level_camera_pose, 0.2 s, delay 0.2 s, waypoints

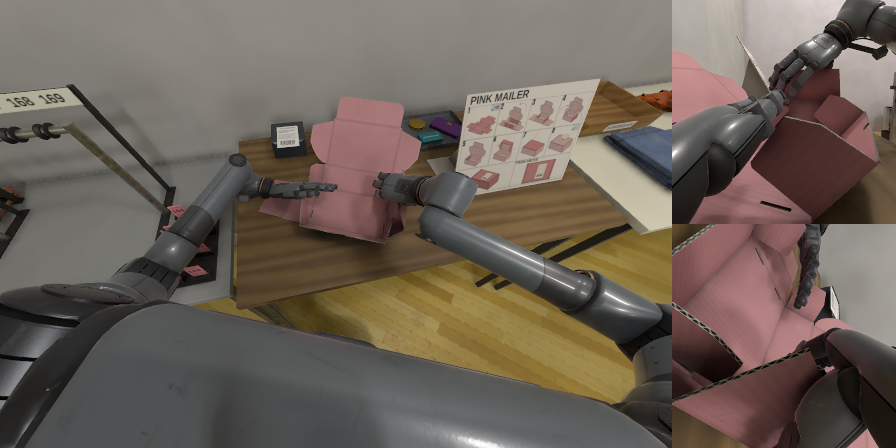R 170 497 402, 28 81 51, -89 3 45, 78, tips 17 0 123, 28 93 125, 6 94 124, -17 95 121. L -77 565 394, 59 65 -48, -80 43 -42, 28, tips 58 -103 74, 33 -143 97, 6 -153 101, -22 -145 97. Base. Head 12 58. Camera 1370, 0 85 53, 100 0 0
R543624350528581551411503545078t500500500i500500500m500500500r500500500 L481641348559565452420543458028t500500500i500500500m500500500r500500500 B500500500 E500500

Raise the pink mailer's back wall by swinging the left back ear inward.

R542624350529581551411504545078r500501500 Li500499499m500501501
